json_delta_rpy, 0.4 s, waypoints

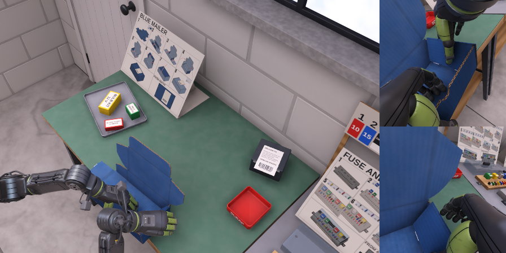R 507 -93 897, 27 18 -94, 75 -66 9, 70, tips 12 1 124, 21 86 126, 4 87 125, -12 87 122, -27 87 109. L 427 15 870, -15 -22 -96, -87 50 2, 53, tips 16 -10 124, 21 -78 125, 4 -79 124, -12 -72 120, -28 -76 109. Base. Camera 236 -542 2012, 43 47 -77, 74 -67 0

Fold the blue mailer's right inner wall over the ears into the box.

{"right": {"position": {"x": 2.7, "y": -2.7, "z": 3.9}, "rotation": {"roll": -0.9, "pitch": -0.9, "yaw": 1.8}, "grip": 0.86, "thumb": {"thumb_x": 0.4, "thumb_y": -7.1, "thumb_z": -0.1}, "index": {"index_x": 0.1, "index_y": 8.0, "index_z": 0.1}, "middle": {"middle_x": 0.0, "middle_y": 8.1, "middle_z": 0.0}, "ring": {"ring_x": 0.0, "ring_y": 8.1, "ring_z": 0.0}, "little": {"little_x": -0.9, "little_y": 9.3, "little_z": -3.2}}, "left": {"position": {"x": -2.5, "y": 1.6, "z": -10.0}, "rotation": {"roll": 0.4, "pitch": 1.8, "yaw": 0.0}, "thumb": {"thumb_x": -0.6, "thumb_y": -0.7, "thumb_z": 0.0}, "index": {"index_x": -0.1, "index_y": 0.6, "index_z": 0.0}, "middle": {"middle_x": -0.3, "middle_y": 0.0, "middle_z": 0.5}, "ring": {"ring_x": -0.7, "ring_y": -1.5, "ring_z": 1.5}}}
